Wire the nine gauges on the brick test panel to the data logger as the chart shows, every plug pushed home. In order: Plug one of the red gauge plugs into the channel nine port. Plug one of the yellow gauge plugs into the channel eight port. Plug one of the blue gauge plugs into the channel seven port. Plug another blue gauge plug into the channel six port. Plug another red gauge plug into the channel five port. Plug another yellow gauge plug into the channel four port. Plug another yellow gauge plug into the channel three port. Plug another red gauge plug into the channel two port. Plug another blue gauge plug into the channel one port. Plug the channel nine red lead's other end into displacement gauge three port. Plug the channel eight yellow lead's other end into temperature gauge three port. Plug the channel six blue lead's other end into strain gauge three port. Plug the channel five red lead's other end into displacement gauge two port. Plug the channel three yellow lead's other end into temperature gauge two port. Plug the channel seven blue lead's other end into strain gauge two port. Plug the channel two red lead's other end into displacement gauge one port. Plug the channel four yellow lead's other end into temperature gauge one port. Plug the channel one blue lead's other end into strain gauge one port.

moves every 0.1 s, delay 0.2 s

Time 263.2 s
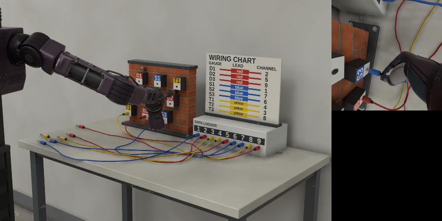C513 R489635746479535591533591473000t513530604i514543605m506536557r492533551l483533546e461583653

R507499511
R507499512m500501499r499501499l500501499
R507499513
R508500515
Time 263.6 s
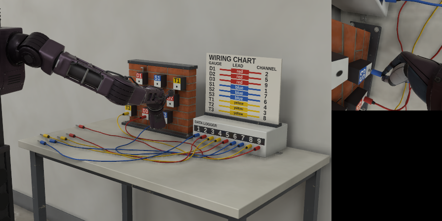C513 R490634747479535591532591473000t507530604i514543605m506536554r492533549l482533544e461583656

R508500516
Rt507517494i503484493r500501499l500501499
hold
R502499509t508519493i503483492r500501499
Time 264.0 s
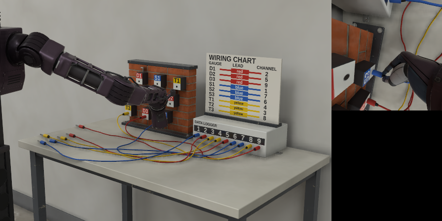C513 R492635750479536591532590472000t506530604i514542605m506537553r491534548l482534544e460584660

hold
R502499508i503482491r500501500
R500500503t508513496i502489495m500500502r500500501l500500501
R497500498t507502499i500503499m500500505r500499505l501498505
R497500498t506494500i498512500l500499505e503495491
Rt505493500i498514500m500500505l500499503
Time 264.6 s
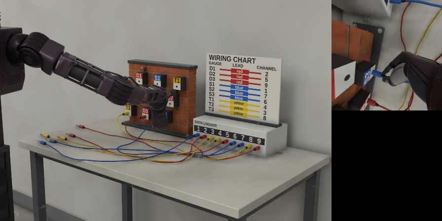C513 R492634749479535591532590472000t507530604i515542605m506537553r492535548l482535543e460584659

R499499499t503493501i498512501m500500502r500500502l500500501
Rt501496501i499505501m500500502r500500502l500500501
Rt500499500m500500502
Ri500499500r500500502l500500501
